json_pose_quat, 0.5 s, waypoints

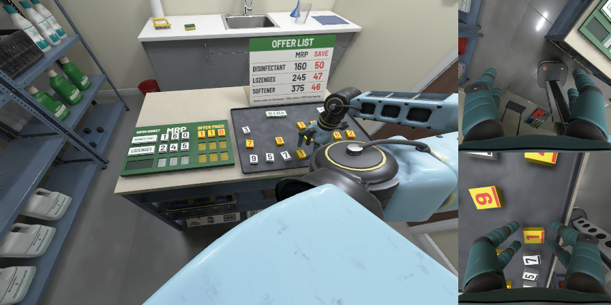R 182 -518 46, 0 0 -100, -88 47 0, 46, tips 19 -31 131, 19 31 131, -19 31 131, -19 -31 131. L 472 272 277, 0 0 -100, 0 -100 0, 112, tips 19 66 131, 19 -66 131, -19 -66 131, -19 66 131. Base. Head -40 54. Camera 107 -48 528, 45 -37 -81, -64 -77 0
{"right": {"position": [0.182, -0.518, 0.046], "rotation": [0.002, -0.515, 0.857, 0.002], "gripper": 0.046, "thumb": [0.019, -0.031, 0.131], "index": [0.019, 0.031, 0.131], "middle": [-0.019, 0.031, 0.131], "ring": [-0.019, -0.031, 0.131]}, "left": {"position": [0.472, 0.272, 0.277], "rotation": [0.000, 1.000, 0.000, -0.001], "gripper": 0.112, "thumb": [0.019, 0.066, 0.131], "index": [0.019, -0.066, 0.131], "middle": [-0.019, -0.066, 0.131], "ring": [-0.019, 0.066, 0.131]}, "base": [0.000, 0.000, 0.000], "head": [-0.698, 0.948]}

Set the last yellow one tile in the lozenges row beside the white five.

{"right": {"position": [0.182, -0.520, 0.025], "rotation": [0.000, -0.515, 0.857, 0.000], "ring": [-0.019, -0.031, 0.130]}}
